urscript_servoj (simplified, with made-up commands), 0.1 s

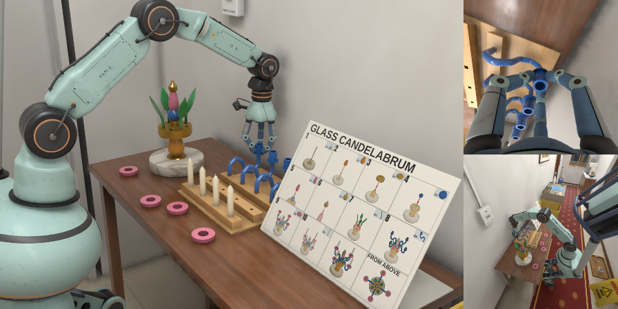R joints 16 35 76 4 60 4, 539 -161 98, -3 1 -100, 93 -37 -3, 20, tips 0 -19 146, 15 9 146, -15 8 147. Torso joints 175. Base. Camera -538 -1146 669, 65 66 -38, 71 -70 -1
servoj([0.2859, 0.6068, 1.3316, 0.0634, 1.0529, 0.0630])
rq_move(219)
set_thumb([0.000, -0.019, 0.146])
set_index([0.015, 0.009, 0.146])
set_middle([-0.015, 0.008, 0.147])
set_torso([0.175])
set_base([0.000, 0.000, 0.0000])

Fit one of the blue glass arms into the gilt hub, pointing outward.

rq_move(249)
set_thumb([0.000, 0.000, 0.136])
set_index([-0.008, -0.005, 0.132])
set_middle([0.008, -0.005, 0.131])
set_base([0.000, 0.000, -0.0002])
